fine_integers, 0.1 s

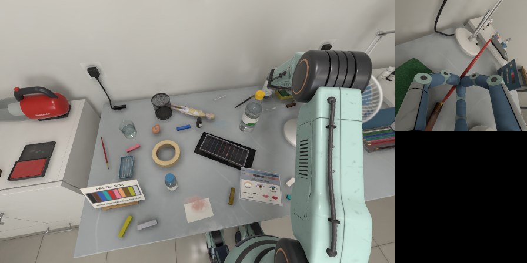R 566 -430 79, 14 -87 -47, -95 -26 19, 1, tips 0 -11 132, 4 5 133, -7 4 132. Base. Head -10 56. Camera 53 197 635, 55 -10 -83, -18 -98 0
56567,-42972,7885,18164,-12311,9014,97,0,-1124,13225,401,517,13254,-670,375,13217,0,0,0,-1762,9780

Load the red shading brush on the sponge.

58077,-41922,10788,18147,-12291,9044,27,0,139,12333,-1049,-609,11742,934,-558,11767,0,1,0,-1766,9777
